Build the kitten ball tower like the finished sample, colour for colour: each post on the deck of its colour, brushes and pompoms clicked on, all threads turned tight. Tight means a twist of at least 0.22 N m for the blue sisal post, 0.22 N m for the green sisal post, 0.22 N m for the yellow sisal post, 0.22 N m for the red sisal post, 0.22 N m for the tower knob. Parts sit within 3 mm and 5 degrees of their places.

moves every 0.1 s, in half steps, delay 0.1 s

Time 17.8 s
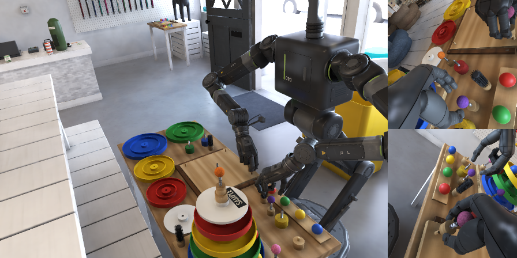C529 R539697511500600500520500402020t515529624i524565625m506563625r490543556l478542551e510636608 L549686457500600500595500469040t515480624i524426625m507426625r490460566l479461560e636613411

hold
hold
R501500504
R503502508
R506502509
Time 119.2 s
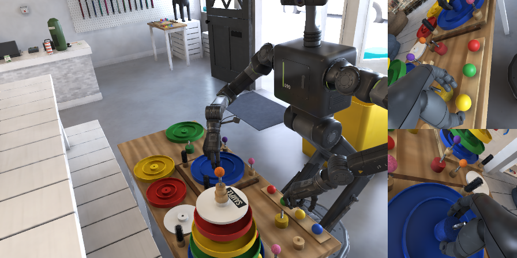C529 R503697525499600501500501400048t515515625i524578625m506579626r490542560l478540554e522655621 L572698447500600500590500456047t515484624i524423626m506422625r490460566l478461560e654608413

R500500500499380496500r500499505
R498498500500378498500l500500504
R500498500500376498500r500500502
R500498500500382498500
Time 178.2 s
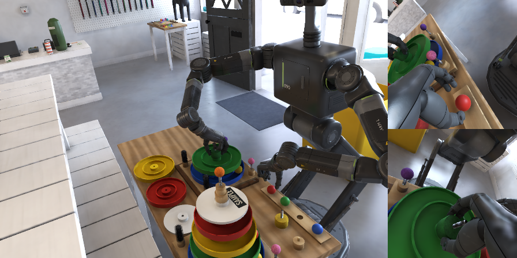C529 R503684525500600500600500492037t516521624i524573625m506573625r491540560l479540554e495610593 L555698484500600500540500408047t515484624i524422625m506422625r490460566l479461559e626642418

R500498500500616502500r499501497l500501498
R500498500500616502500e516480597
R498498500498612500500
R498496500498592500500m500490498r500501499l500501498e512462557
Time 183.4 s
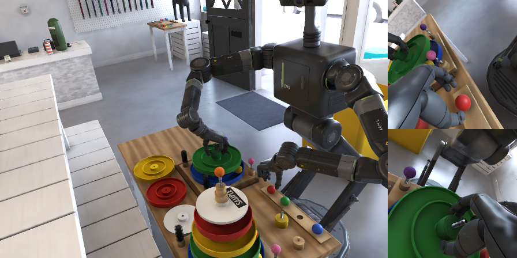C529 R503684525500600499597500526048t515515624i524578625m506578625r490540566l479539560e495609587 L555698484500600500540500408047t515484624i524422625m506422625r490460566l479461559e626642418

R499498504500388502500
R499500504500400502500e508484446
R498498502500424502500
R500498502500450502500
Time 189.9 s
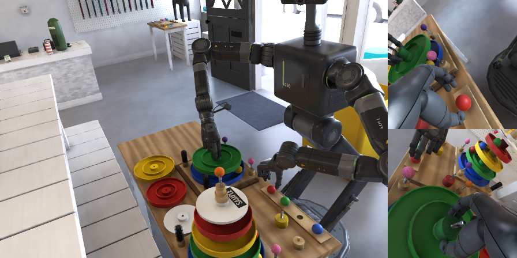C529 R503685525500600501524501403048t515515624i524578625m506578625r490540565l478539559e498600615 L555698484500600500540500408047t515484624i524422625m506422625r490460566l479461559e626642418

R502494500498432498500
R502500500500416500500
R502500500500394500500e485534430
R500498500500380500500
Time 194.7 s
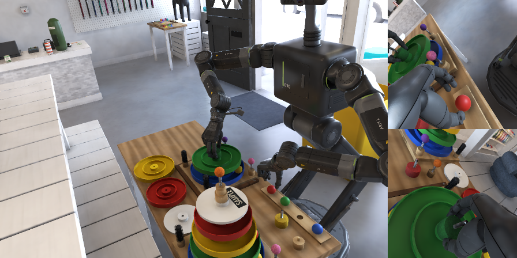C529 R504685525501600500450500413035t512522624i524571625m506573625r490543556l478542551e501611621 L555698484500600500540500408047t515484624i524422625m506422625r490460566l479461559e626642418

hold
Rt508526493i498488497m499486496
Rt502506499i499497499m500497499 L500502500
R500498500500500502500t500499500i500501500m500501500 L500506500
Rt500499500i500501500m500501500 L500510500
Rt500499500i500502500m500502500 L500514500
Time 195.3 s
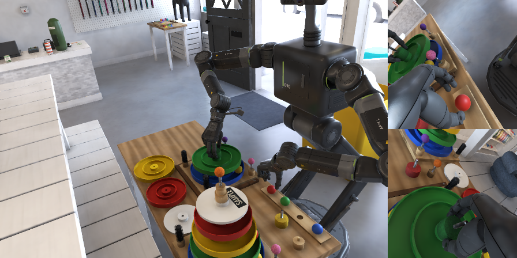C529 R503685525500600500450500413039t511519624i525572625m506574626r490543556l478542551e501611620 L555699484500600500540500408047t515484624i524422625m506422625r490460566l479461559e626642419

Rt500499500i500502500m500502500 L500516500
R502494502t501493500i500507500m500506500r500499502l500499501 L502516500
R502482502t503493500i499507500m500504500r500499504l500500503 L502516500
R500466500t503497500i499503500r500499503l500499504 L502518502
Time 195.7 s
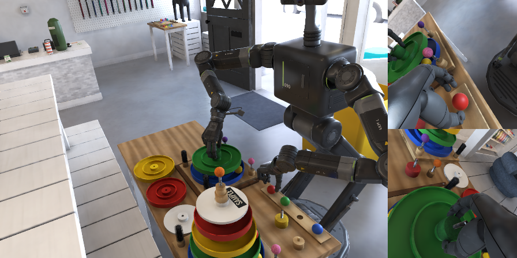C529 R504684525500600500450500413048t512515624i525578625m506578626r490542557l478541552e501611621 L555702483500600500540500408047t515484624i524422625m506422625r490460566l479461559e627643419

R500442500r500499506l501497504 L500516502
R502430500t501502500l501498504e499456506 L500514500
R502440500r500499505l501499504 L500510500
R500460502r500500502l500500502
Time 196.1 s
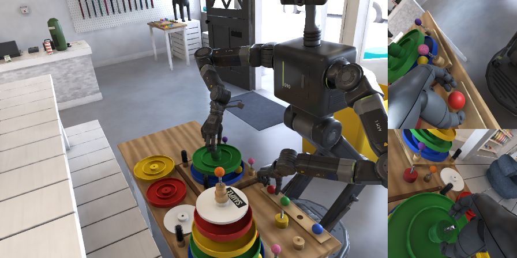C529 R504673525500600500450500413050t515514624i524579625m506579626r490540564l479539557e501603622 L555706484500600500540500408047t515484624i524422625m506422625r490460566l479461559e627644420

R500482502r500500501l500500502 L500502500
Rr500500501l500500501
hold
R500498500500502500500
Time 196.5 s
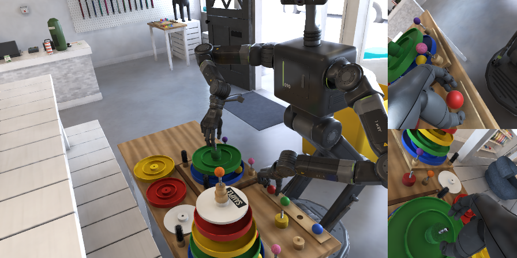C529 R504670525500600500450500413050t515515624i524579625m506579626r490540566l479539560e501602622 L555706484500600500540500408047t515484624i524422625m506422625r490460566l479461559e627645420

hold
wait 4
R500500498
hold
hold
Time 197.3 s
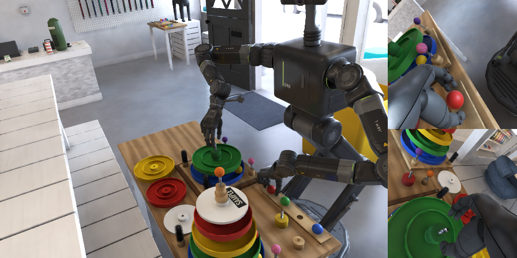C529 R503670525500600500449500414050t515515624i524579625m506579626r490540566l479539560e501602622 L555706484500600500540500408047t515484624i524422625m506422625r490460566l479461559e627645420

hold
R502498502 L500498502500502500500t500496500i500504500m500504500
L500498502500504500500t500495500i500505500m500505500
L500498500500504500500t500495500i500505500m500505500
L500498500500504500500t500496500i500505500m500505500
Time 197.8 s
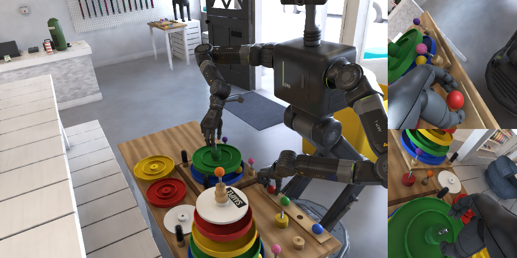C529 R504670525500600500449500414050t515515624i524579625m506579626r490540566l479539560e501602622 L555706484500600500538500408039t515480624i524426625m506426625r490460566l479461559e626645420

L502498500500504500500t500496500i500504500m500505500
L502500502500504500500t500496500i500504500m500505500
L500500500500504500500t500501500i500504500m500501500
L500498500500504500500i500502500
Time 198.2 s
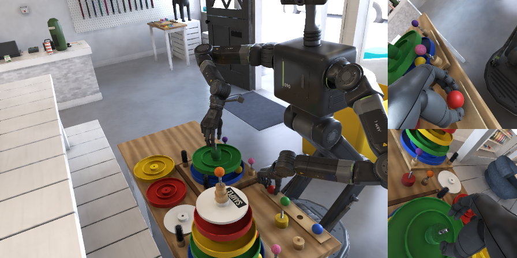C529 R504670525500600500449500414050t515515624i524579625m506579626r490540566l479539560e501602622 L555706484500600500536500407032t515477625i524430625m506430626r490460566l479461559e626645420

L500498500500504500500t500493499m500503499r500500499
Lt501486497i499503499m500506498r500500497l500500497
Ll501500497
Li499505499m500507498r500500497
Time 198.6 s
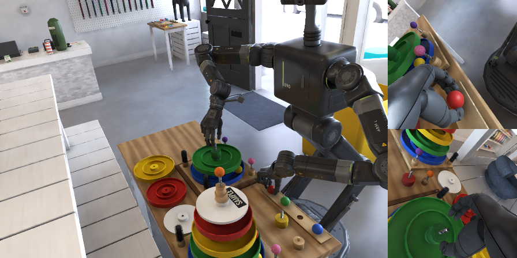C529 R504670525500600500449500414050t515515624i524579625m506579626r490540566l479539560e501602622 L555706484500600500534500406030t515476624i524431625m506431625r490460564l479461558e625645420

Lr500500497l501499498
R492496501 L502490502t500489498r500500497l500500498
R476492504 L502472502r500500497l500500498
R447494512500502500500 L497442505500504500500r500500497l500500498
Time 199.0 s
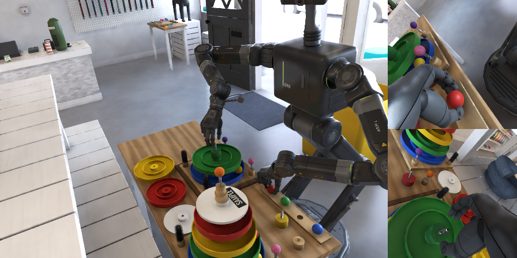C529 R503669525500600500449500414050t515515624i524579625m506579626r490540566l479539560e501602623 L555705484500600500534500406030t515476624i524432625m507431625r490460561l479460555e625644420

R414504520 L490408512500508500500
R389516526500504500500e507492515 L477392533500510500500r500499497l500499498
R375522529500504500500e503496508 L462396558500510500500t501488498i499505499
R371526530500506500500e497498494 L444416581500510498500t501486497i499506499m499508498
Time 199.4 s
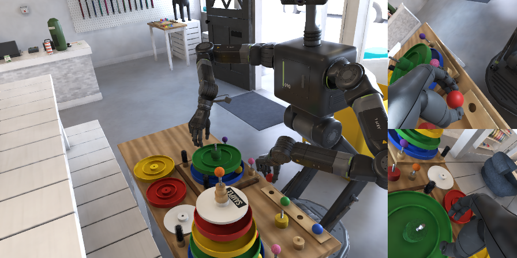C529 R488670528500600500448500415050t515515624i524579625m506579626r490540566l479539560e503601625 L553690486499600500530500405030t515476624i524432625m507431625r490460558l479460553e621641418

R371530528 L432438598500510500500r499499499l500499499
R375534527498504500500 L428462605500510500500
R375534527498504502500 L424472609500512500500r500499499l500499499
R377540527500506502500 L426492609500512500500
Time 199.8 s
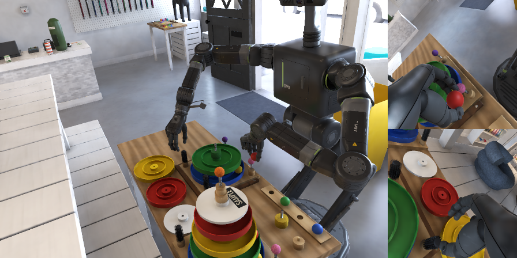C529 R458678535501600500445500417050t515515624i524579625m506579626r490540566l479539560e501603621 L538676508500600500522500402030t515476624i524432626m506432626r490458556l478459551e588646431

R381548526 L431512602500510502500t501484496i499507498m500508497r500499499
R393562524500504502500 L449530578500508502500
R412576518500504502500 L475538541
R439578513500504502500 L494534511502504502500
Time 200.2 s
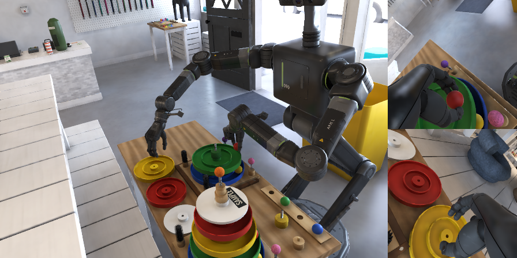C529 R434689540501600500442500418050t515515624i524579625m506579626r490540566l479539560e498615610 L525679526500600499515499401029t515476624i524432625m506432626r490457556l478458551e574649445

R472564505 L502518500
R494540501500502502500e503526473
hold
R502502502
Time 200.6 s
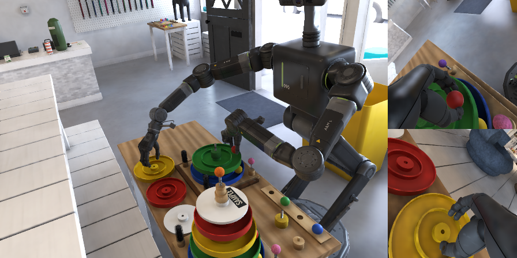C529 R428701541500600500441500419050t515515624i524579625m506579626r490540566l479539560e499622603 L525683527500600500514500401029t515476624i524432625m506432626r490457556l478458551e575650445

hold
hold
hold
hold
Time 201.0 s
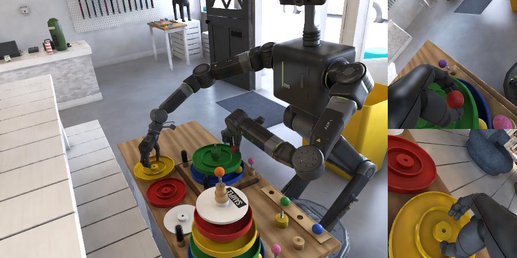C529 R428701541500600500441500420050t515515624i524579625m506579626r490540566l479539560e499622603 L525683527500600500514500401029t515476624i524432625m506432626r490457556l478458551e575650445

R504494497 L504496497
R506494497 L503496495t500484496
hold
hold
hold
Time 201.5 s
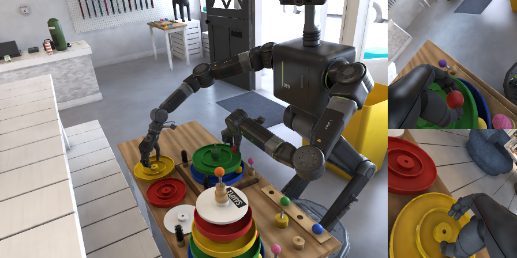C529 R428701541500600500441500420050t515515624i524579625m506579626r490540566l479539560e499622604 L525682526500600500514500401029t515476624i524432625m506432626r490457556l478458551e575650445

L504508499
L506520501
L506528499
L504526499
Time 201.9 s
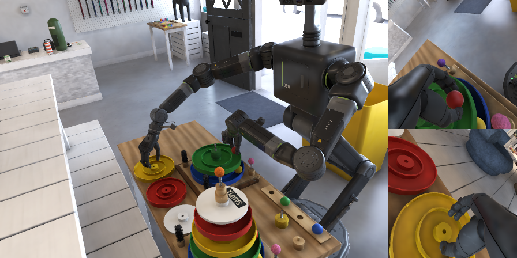C529 R428701541500600500441500420050t515515624i524579625m506579626r490540566l479539560e499622604 L525685527500600500514500401029t515476624i524432625m506431626r490457555l478458551e576651445

L502516500
L502504500
hold
hold
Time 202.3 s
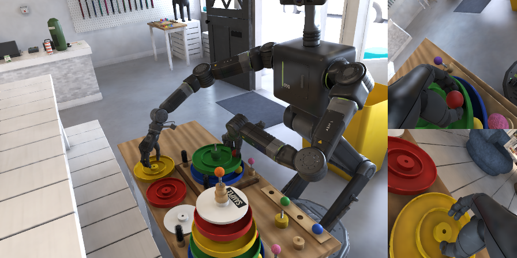C529 R428701541500600500441500420050t515515624i524579625m506579626r490540566l479539560e499622604 L525688527500600500514500401029t515476624i524432625m506432625r490457555l478458551e577652446

R502500498 Lt500492498i500503499m500504498
R502502500 L502500500500498500500t500501500i500501500m500501500
R502508500 Li500499500m500499500
R500512500 Lt500501500i500498500m500498500
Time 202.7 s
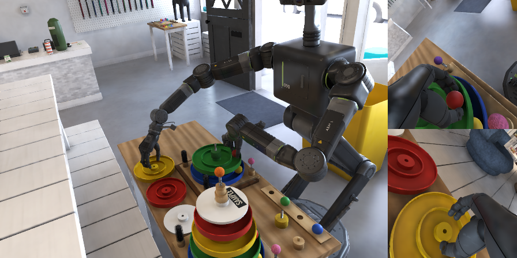C529 R428701541500600500441500420050t515515624i524579625m506579626r490540566l479539560e499622603 L525688527500600500515500401032t515478624i524432625m506431625r490457555l478458551e577652446

R502516500 Lt500501500i500497500m500497500
R502516500 Lt500502500i500497500m500497500
R504516499 L504484499t500504500i500495500m500495500r500500503l500501503
R502514500 L504468499t500503500r500501504
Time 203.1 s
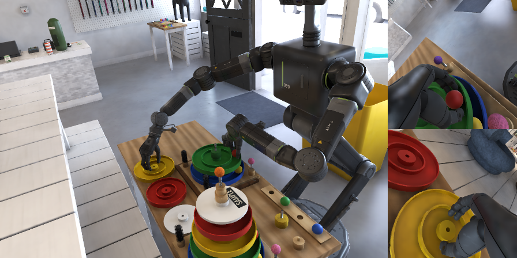C529 R428706541500600500441500420050t515515624i524579625m506579626r490540566l479539560e499625601 L525687527500600500515500401038t515480624i524427625m506427625r490457556l478458551e577652445

R502510500 L502460500r500502507l501502506
R502508500 L502464498r500501503l500501503
L502476500500502500500r500500502l500500503
Lr500500502l500500502
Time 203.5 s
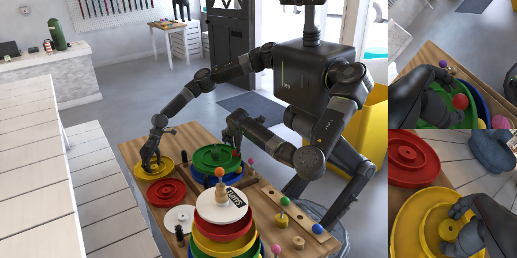C529 R428708541500600500441500420049t515515624i524579625m506579625r490540566l479539560e500627600 L525681526500600500514500401042t515482624i524425625m506424625r490459562l478460556e575649445

hold
Lr500500502
Lr500500502l501500501
Rt500505500i500495500m500495500 Lm501500500
R502496500500498500500
